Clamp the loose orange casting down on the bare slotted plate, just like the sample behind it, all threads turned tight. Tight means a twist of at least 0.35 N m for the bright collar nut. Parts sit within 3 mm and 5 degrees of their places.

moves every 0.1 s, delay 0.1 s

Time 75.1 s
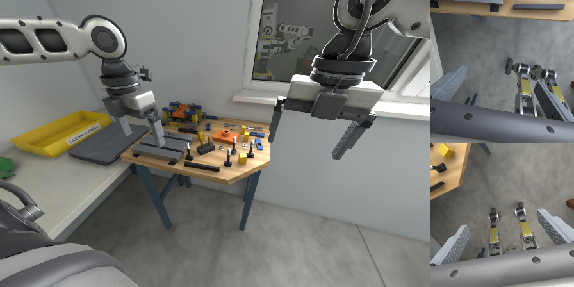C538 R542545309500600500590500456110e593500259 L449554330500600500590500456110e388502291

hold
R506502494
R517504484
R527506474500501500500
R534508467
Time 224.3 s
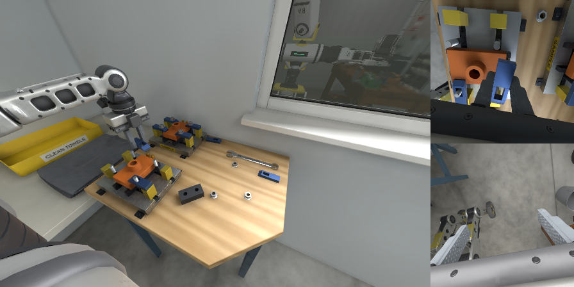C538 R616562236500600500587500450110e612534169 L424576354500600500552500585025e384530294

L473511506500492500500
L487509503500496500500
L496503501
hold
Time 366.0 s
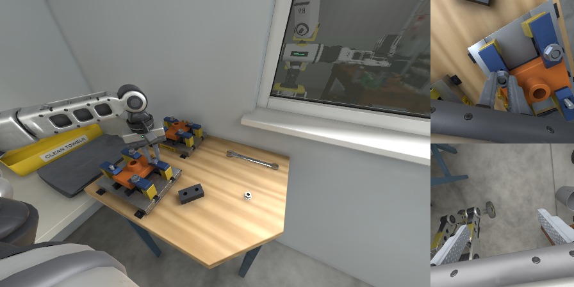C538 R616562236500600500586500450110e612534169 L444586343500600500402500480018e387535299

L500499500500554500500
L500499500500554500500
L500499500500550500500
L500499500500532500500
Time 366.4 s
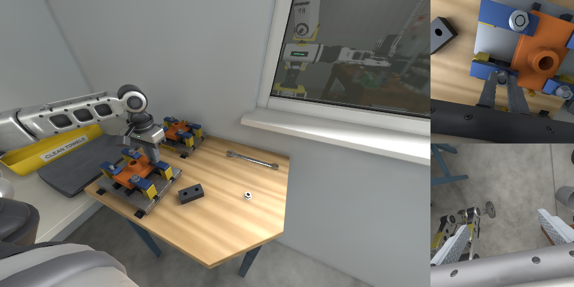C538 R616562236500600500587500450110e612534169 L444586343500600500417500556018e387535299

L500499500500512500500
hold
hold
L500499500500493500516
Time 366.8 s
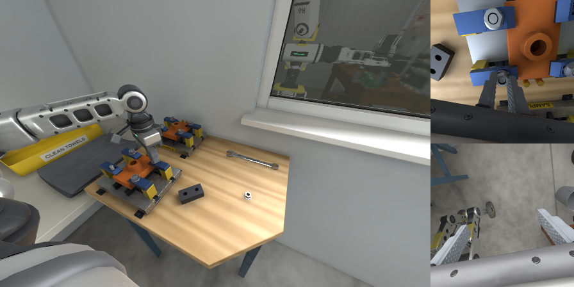C538 R616562236500600500587500450110e612534169 L444586343500600500430500571018e387535299

L500500500500484500500
L500500500500468500500
L500500500500453500500
L500500500500445500500
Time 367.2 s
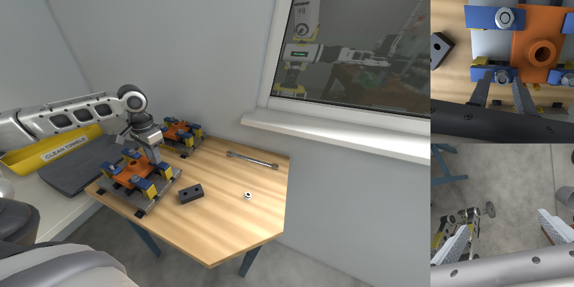C538 R616562236500600500587500450110e612534169 L444586343500600500410500543034e387535299

L500500500500444500500
L500500500500444500500
L500500500500444500500
L500500500500444500500
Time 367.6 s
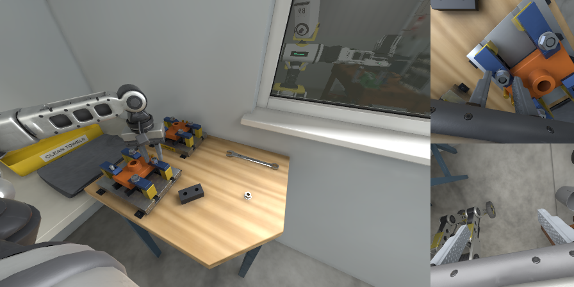C538 R616562236500600500587500450110e612534169 L444586343500600500408500462034e387535299

L500500500500444500500e500497501
L500500500500444500500
L500500500500444500500
L500501499500444500500
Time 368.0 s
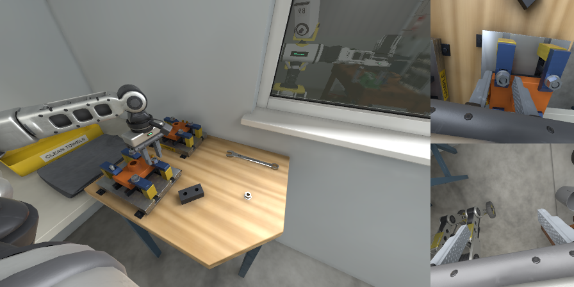C538 R616562236500600500586500450110e612534169 L444586343500600500466500406034e387535299

L500500500500444500500
L500500500500444500500
L500500500500444500500
L500500500500444500500
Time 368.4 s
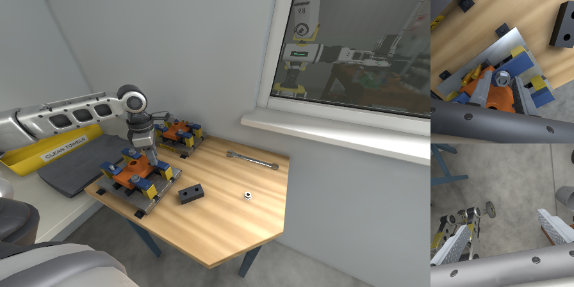C538 R616562236500600500587500450110e612534169 L444586343500600500547500412034e387535299

L500500500500444500500
L500500500500444500500
L500500500500444499500
L500500500500444499500
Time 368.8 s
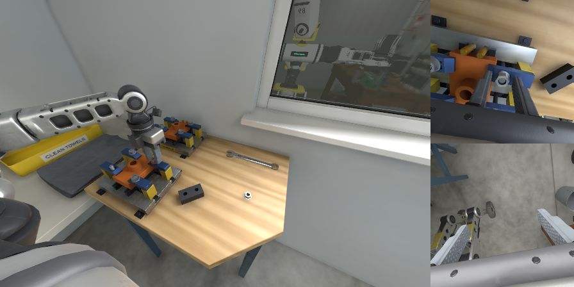C538 R616562236500600500586500450110e612534169 L444586343500600500597501475034e387535299

L500500500500444500500
L500500500500444500500
L500500500500444500500
L500500500500444500500
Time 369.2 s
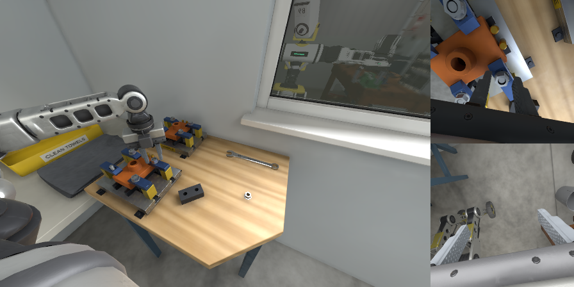C538 R616562236500600500587500450110e612534169 L444586343500600500584500555034e387536299

L500500500500447500500
L500500500500462500500
L500500500500479500466
L500501500500490500500
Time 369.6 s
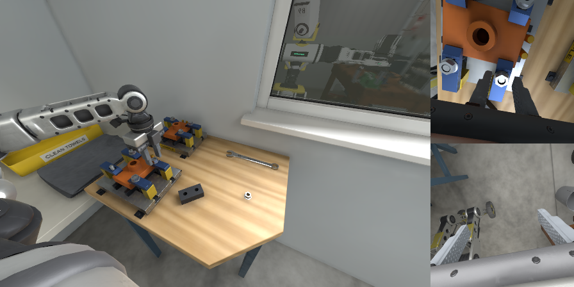C538 R616562236500600500587500450110e612534169 L444586343500600500533500594031e387536299

L500501500500499500500
L500501500500520500500
L500501500500542500500e499497500
L500501500500552500500
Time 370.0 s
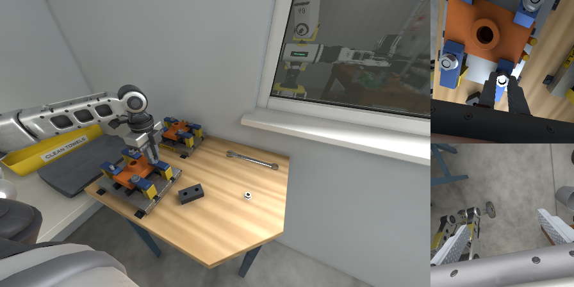C538 R616562236500600500587500450110e612534169 L444586343500600500547500588018e387535299

L500500500500554500500
L500500500500554500500
L500500500500555500500
L500500500500555500500
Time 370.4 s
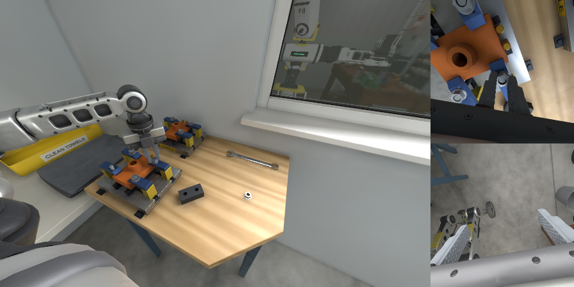C538 R616562236500600500586500450110e612534169 L444586343500600500596500528018e387535298

L500500500500554500500
L500500500500554500500
L500500500500554500500
L500500500500554501500
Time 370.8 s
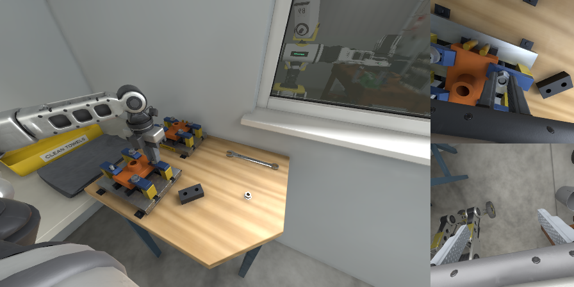C538 R616562236500600500587500450110e612534169 L444586343500600500587500450018e387535298

L500500500500554501500
L500500500500555500500
L500500500500555500500
L500500500500554500500
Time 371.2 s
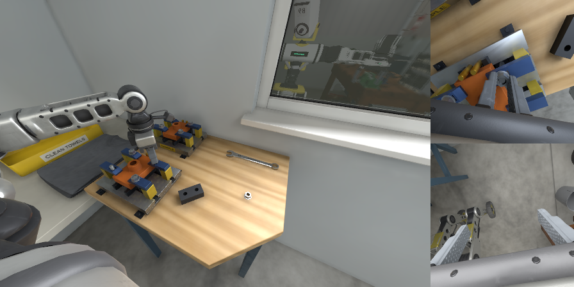C538 R616562236500600500587500450110e612534169 L444586343500600500523500403018e387535299

L500500500500554500500
L500500500500554500500
L500500500500554500500
L500500500500554500500
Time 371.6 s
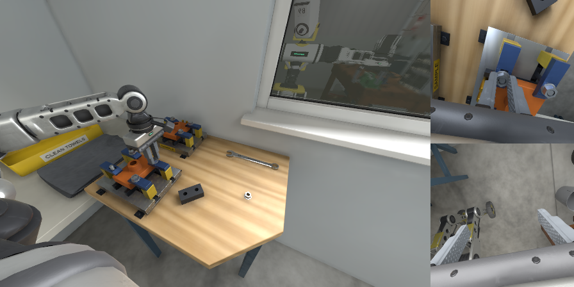C538 R616562236500600500587500450110e612534169 L444586343500600500447500416018e387536299

L500500501500555500500e499496501
L500499501500555500500
L500499500500554500500
L500500500501554499500
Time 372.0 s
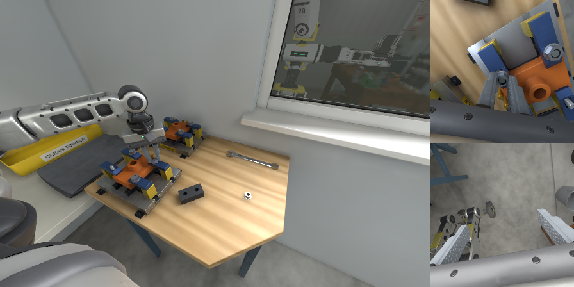C538 R616562236500600500586500450110e612534169 L444586343500600499402499481018e387535299

L500500500501554499500
L500499500500554500500
L500499500500551500500
L500499500500532500500
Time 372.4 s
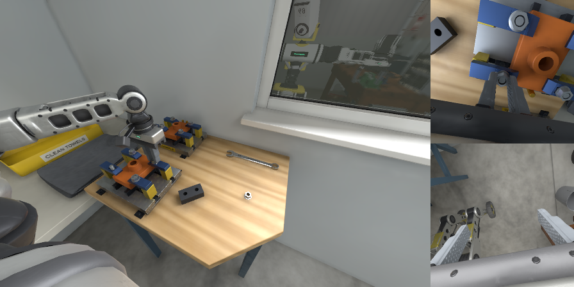C538 R616562236500600500586500450110e612534169 L444586343500600500418500557018e387535298

hold
L500500500500502500500
hold
hold
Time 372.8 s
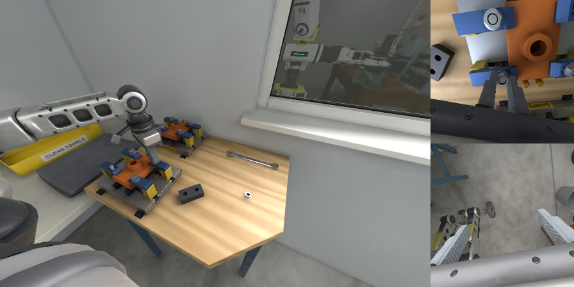C538 R616562236500600500587500450110e612534169 L444586343500600500430500571018e387535298

L500500500500493500516
L500500500500484500500
L500500500500467500500
L500500500500452500500
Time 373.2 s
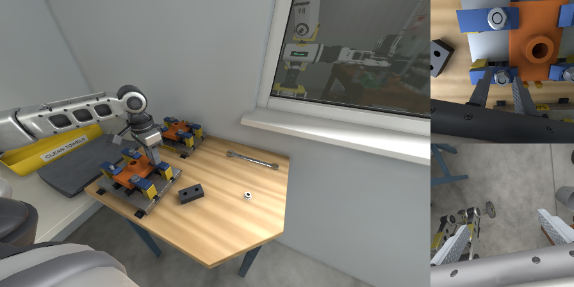C538 R616562236500600500587500450110e612534169 L444586343500600500419500558034e387535298

L500500500500446500500
L500500500500445500500
L500500500500444500500
L500500500500444500500
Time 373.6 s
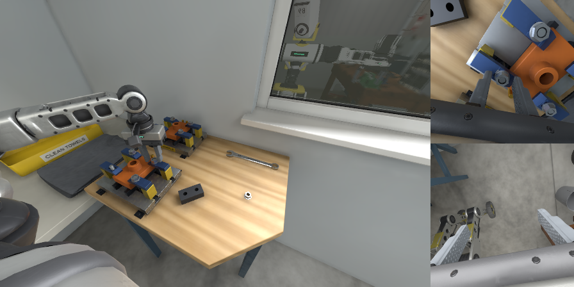C538 R616562236500600500587500450110e612534169 L444586343500600500402500483034e387535298

L500500500500444500500
L500500500500444500500
L500500500500444500500
L501500500500444500500
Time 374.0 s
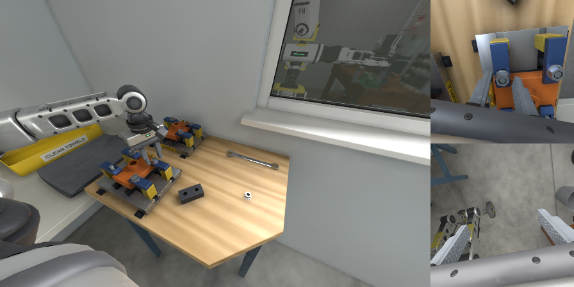C538 R616562236500600500587500450110e612534169 L444586343500600500447500415034e387535298

L501500500500444500500
L500500500500444500500
L500500500500444500500
L500500500500444500500
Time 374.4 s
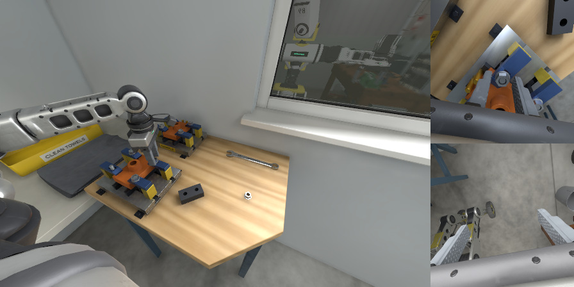C538 R616562236500600500586500450110e612534169 L444586343500600500527500404034e387535299

L500500500500444500500
L500500500500444500500
L500500500500444499500e500496501
L500500500500444499500
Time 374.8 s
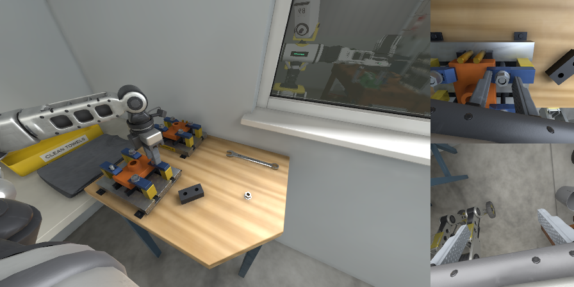C538 R616562236500600500587500450110e612534169 L444586343500600500589500455034e387535299

L500500500500444500500
L500501500500444500500
L500500500500444500500
L500500500500444500500
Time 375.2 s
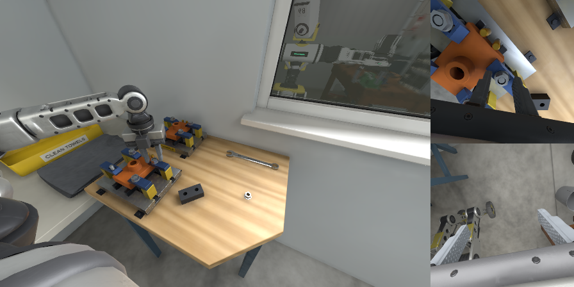C538 R616562236500600500587500450110e612534169 L444586343500600500593500536034e387535299

L500500500500444500500
L500500500500447500500
L500500500500462500500
L500501500500478500466
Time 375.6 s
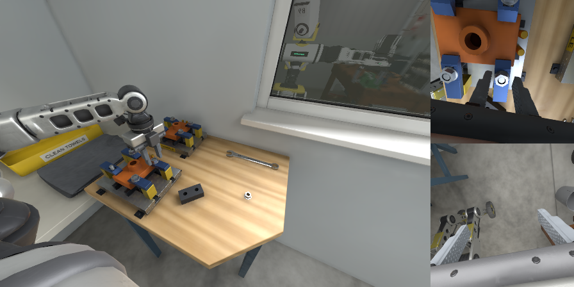C538 R616562236500600500587500450110e612534169 L444586343500600500541500591034e387535299

L500501500500489500500
L500500500500499500500
L500500500500521500500
L500500500500543500500
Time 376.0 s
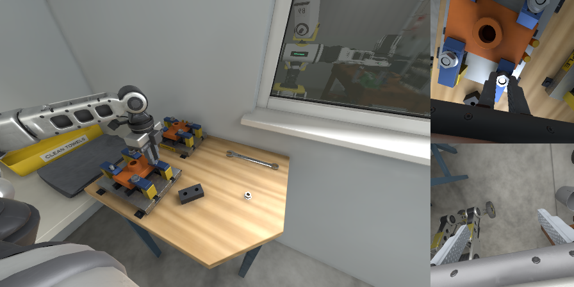C538 R616562236500600500587500450110e612534169 L444586343500600500532500595018e387535299

L500500500500553500500
L500500500500555500500
L500500500500555500500
L500500500500555500500
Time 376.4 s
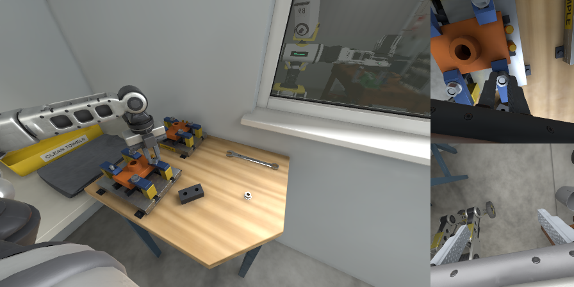C538 R616562236500600500587500450110e612534169 L444586343500600500589500545018e387535299

L500500500500555500500
L500500500500555500500
L500499500500555500500
L500499500500555500500
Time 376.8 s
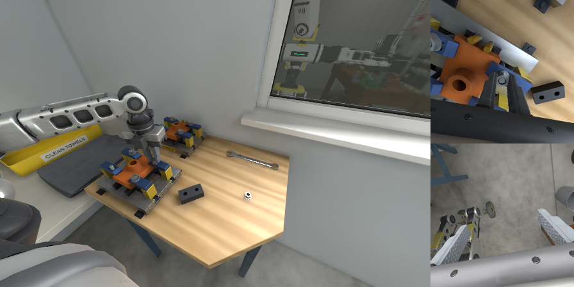C538 R616562236500600500586500450110e612534169 L444587343500600500594500466018e387535299

L500499500500555500500
L500500500500555500500
L500500501500555500500
L500499501500555500500e499496501
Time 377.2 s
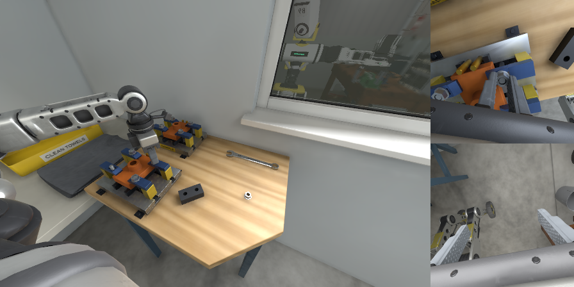C538 R616562236500600500587500450110e612534169 L444587343500600500539500408018e387536299

L500499500501554500500
L500499500501554500500
L500499500500555500500
L501499500500555500500
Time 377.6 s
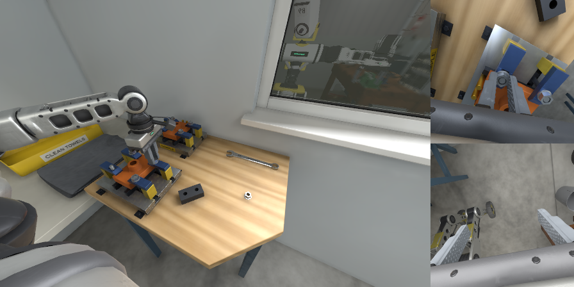C538 R616562236500600500587500450110e612534169 L444587343500600500461500408018e387535299

L501499500500555499500
L501499500500555500500
L501499500500555500500
L501499500500552500500
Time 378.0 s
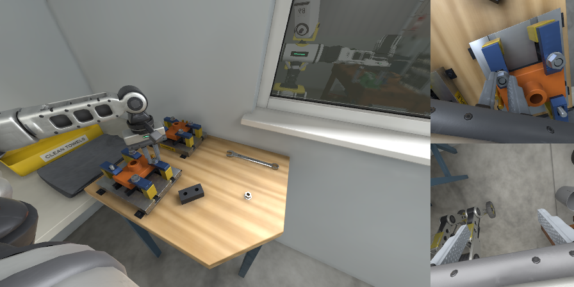C538 R616562236500600500587500450110e612534169 L444587343500600500406500465018e387535299

L501499500500533500500
L501499500500514500500
hold
hold
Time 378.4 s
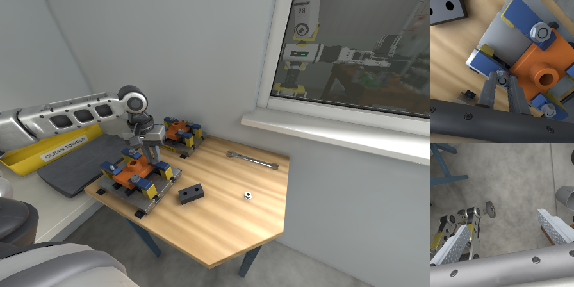C538 R616562236500600500587500450110e612534169 L444587343500600500400500503019e387535299

L501499500500502500512
hold
hold
hold
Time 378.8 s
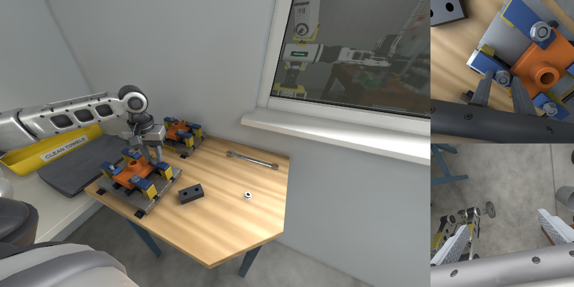C538 R616562236500600500587500450110e612534169 L444586343500600500400500504031e387535299

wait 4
L499501500
hold
hold
hold
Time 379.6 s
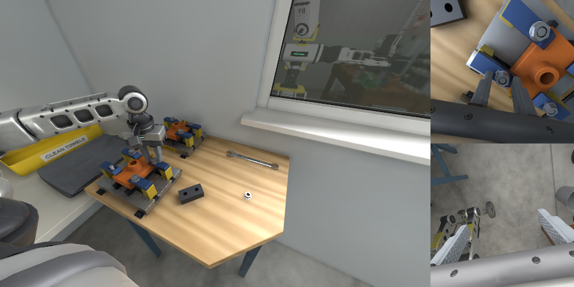C538 R616562236500600500586500450110e612534169 L444587343500600500400500504031e387535299

L505488498500498500500
L513476496500495500500
L528478493500489500500
L541489490500484500504
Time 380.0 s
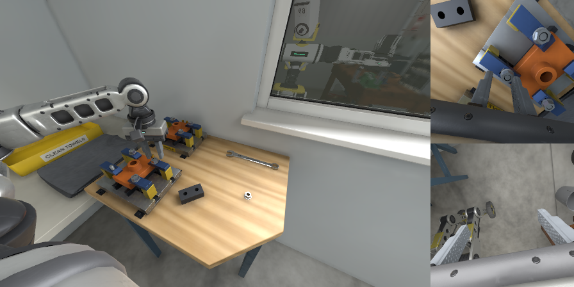C538 R616562236500600500586500450110e612534169 L450579341500600500400500496031e390537303

L547500489500482500500
L548507488500481500500e533516528
L548512487500481500500
L549515488500481499500
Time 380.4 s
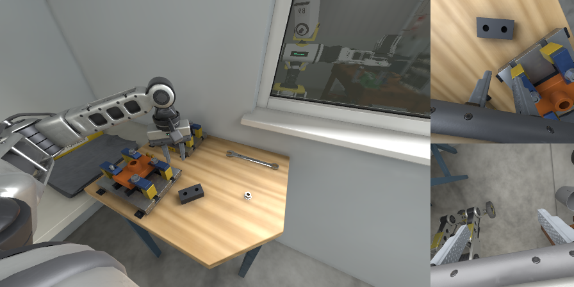C538 R616562236500600500587500450110e612534169 L470581336499600500405499469035e404544315

L549517487500481499500e537512521
L548518487500481500500e539509519
L548518488500481500500e541512516
L548519488500481500500e543506515
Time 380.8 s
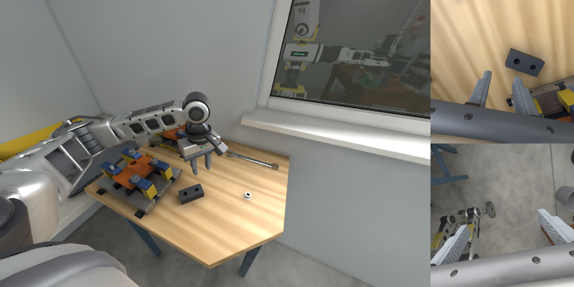C538 R616562236500600500587500450110e612534169 L491589330500600500417500444035e422550323

L548518488500481500500e543506512
L548517488501481499500
L548518488500481499500
L547518488500481499500
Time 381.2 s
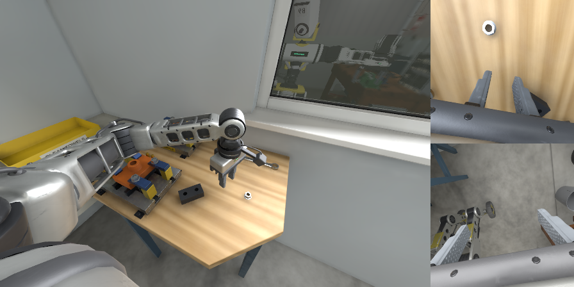C538 R616562236500600500586500450110e612534169 L512597325500600500436500423035e441554326

L540515490500484500500
L530511492500484500500
L516506496500471499500
L505502499501455499500
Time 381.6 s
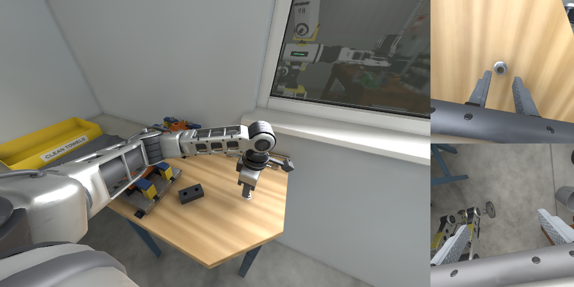C538 R616562236500600500587500450110e612534169 L526602321500600500464500407035e454559325

L500500500501446500500e500503499
L500500500500444500500e500498501
L500500500500444500500
L500500500500444500500e499499500
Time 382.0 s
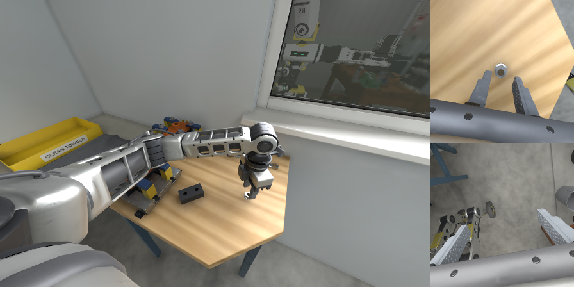C538 R616562236500600500587500450110e612534169 L526602322500600500543500410035e455560324

L500500500500445500500
L500500500500445500500e499501500
L500500499500444499500e499499501
L500500500500444500500
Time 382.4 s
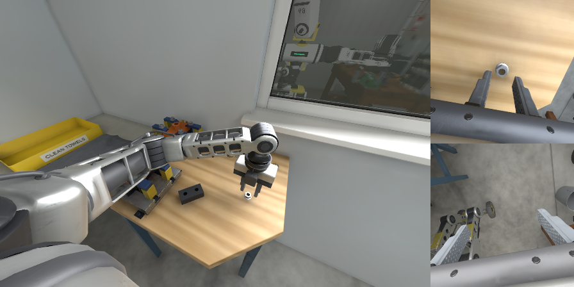C538 R616562236500600500587500450110e612534169 L526602321500600500596500471035e455560324

L500500500500445500500e500499500
L500500500500445500500e499497501
L500499501500444500500
L500500500500448500500
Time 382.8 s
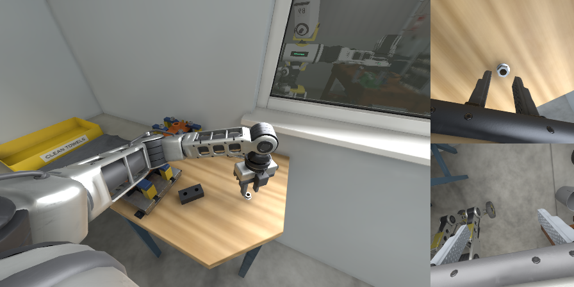C538 R616562236500600500587500450110e612534169 L526602322500600500586500550035e455560324

L500501499500467500500
L500500500
hold
hold
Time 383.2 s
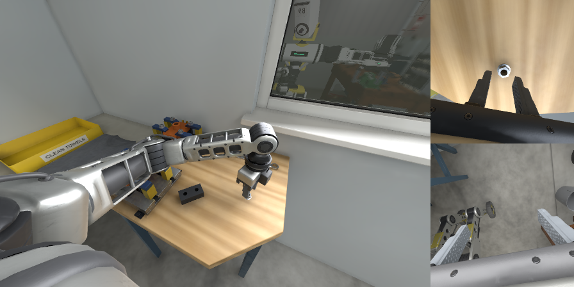C538 R616562236500600500587500450110e612534169 L526602321500600500568500573035e455563323

hold
L500509501
L499517502500499500500e497503499
L499518502
L500514501
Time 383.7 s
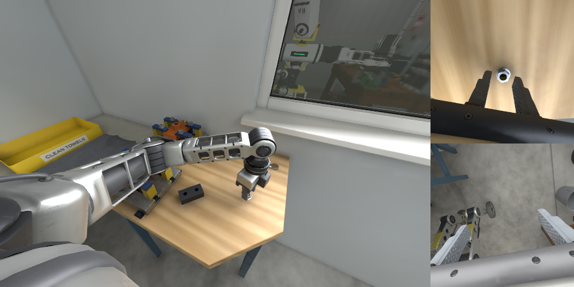C538 R616562236500600500586500450110e612534169 L526608322500600500568500574035e454564322

L500508499
L500503499
hold
L500500500500500500465
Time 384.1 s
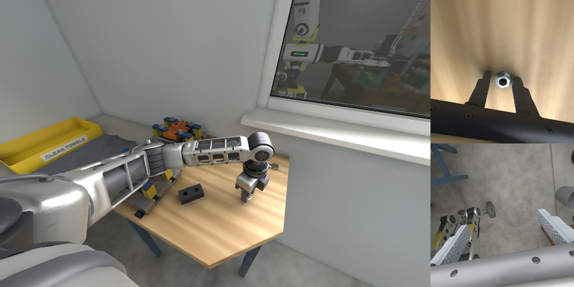C538 R616562236500600500586500450110e612534169 L526610322500600500568500574035e454565322

hold
L500500500
hold
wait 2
L493488501500498500500
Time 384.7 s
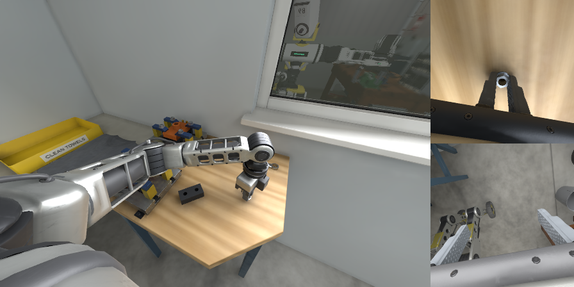C538 R616562236500600500587500450110e612534169 L526610322500600500568500574018e454565322

L485475502500495500500
L472470503500491500500
L461472504500487500500e463481508
L454476505500484500500e455479506
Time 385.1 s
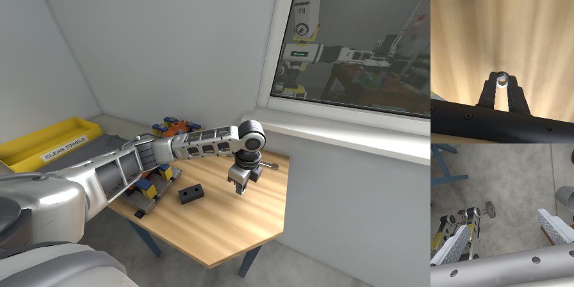C538 R616562236500600500587500450110e612534169 L514598323500600500558500582018e444560324

L452479505500483500500e454483500
L451482505499483501500e454489494
L450483506499483501500
L450484506500483501500
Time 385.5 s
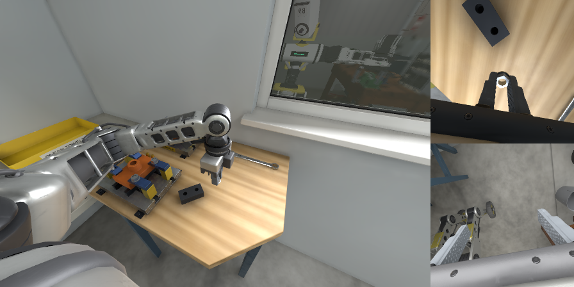C538 R616562236500600500587500450110e612534169 L493590326500600500535500594018e424554322

L450485505500483500500
L449487505500483500500
L449488505500483500500
L450488505500483500500
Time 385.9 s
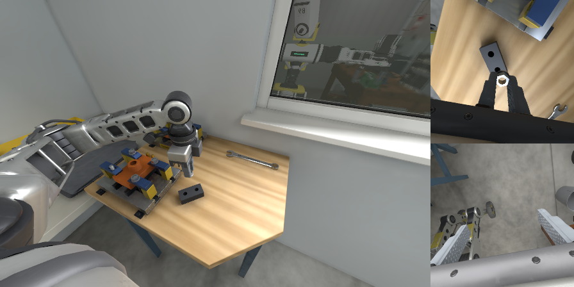C538 R616562236500600500587500450110e612534169 L471584328501600501510499599018e402546313

L449488506499483501500
L449489506499483501500
L449490506500483500500
L448491506501483500500
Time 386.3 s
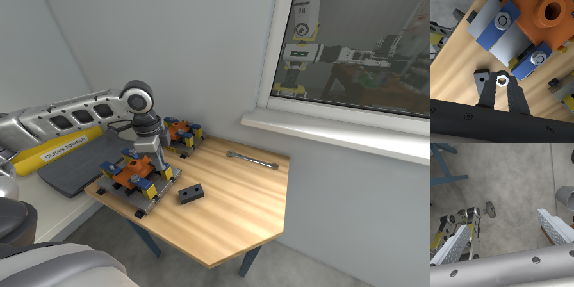C538 R616562236500600500586500450110e612534169 L449579330500600500485500599018e386533297

L448491506500482500500
L448492505500482501500
L448494506500483501500
L448497506500483500500
